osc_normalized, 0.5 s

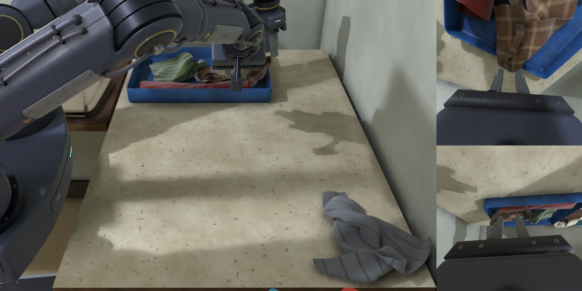R 548 227 129, 8 64 -77, -99 10 -2, 26. L 679 440 85, 16 3 -99, -27 96 -2, 26. Base. Camera 398 -712 611, 9 80 -59, 99 -11 0

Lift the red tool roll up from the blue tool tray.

[0.000, 0.000, 0.000, 0.000, 0.000, 0.000, 0.53, -0.187, 0.007, 0.276, -0.019, 0.063, -0.092, 0.54, 0.000, 0.000, 0.000]
